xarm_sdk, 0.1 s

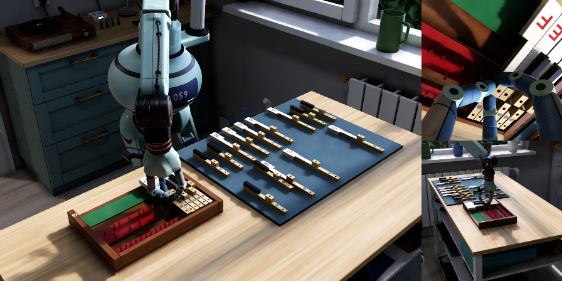R 481 -373 60, -4 9 -100, -5 99 9, 10, tips 0 -3 144, 18 7 146, -16 5 146. Base. Camera 1322 -957 837, -64 56 -52, 66 75 -1
arm.set_servo_cartesian([480.7, -372.6, 59.6, 174.7, -1.9, -177.2])
arm.set_gripper_position(59)
arm.move_thumb(0.0, -3.0, 143.5)
arm.move_index(18.0, 7.4, 146.3)
arm.move_middle(-15.6, 4.8, 145.9)
base.move(0.0, 0.0, 0.0)

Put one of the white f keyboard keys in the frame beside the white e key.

arm.set_servo_cartesian([480.6, -372.5, 59.7, 174.7, -1.9, -177.2])
arm.set_gripper_position(56)
arm.move_thumb(0.0, -4.0, 143.5)
arm.move_index(19.0, 8.4, 146.3)
arm.move_middle(-16.6, 4.8, 145.9)
